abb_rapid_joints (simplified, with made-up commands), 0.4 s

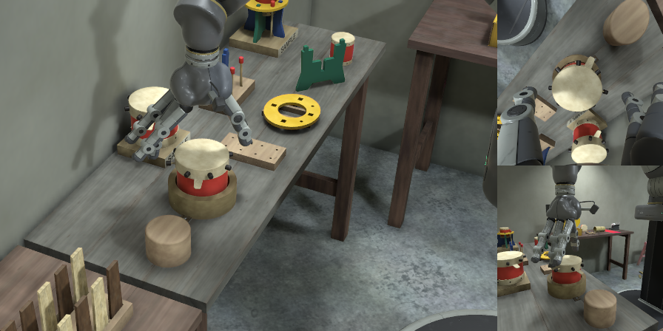R joints 7 46 16 88 -29 55 -39, 682 50 136, 2 2 -100, 79 61 3, 152, tips 0 -92 176, 30 124 157, 0 90 178, -30 124 157. Torso joints 686. Camera 208 1260 1021, 24 -78 -58, -95 -32 3
MoveAbsJ [6.8,45.8,15.8,87.7,-28.8,55.2,-38.5], v10, fine, tool0;
g_MoveTo 152.3;
Set_thumb [0.0,-92.2,175.9];
Set_index [30.3,124.0,157.4];
Set_middle [0.0,89.9,178.1];
Set_ring [-30.3,124.1,157.4];
Set_torso [685.6];

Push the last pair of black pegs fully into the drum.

MoveAbsJ [2.3,46.1,11.3,85.7,-25.1,55.6,-21.4], v50, fine, tool0;
g_MoveTo 124.4;
Set_thumb [0.0,-74.5,176.4];
Set_index [30.3,124.2,157.0];
Set_middle [0.0,69.3,178.4];
Set_ring [-30.3,124.5,157.1];
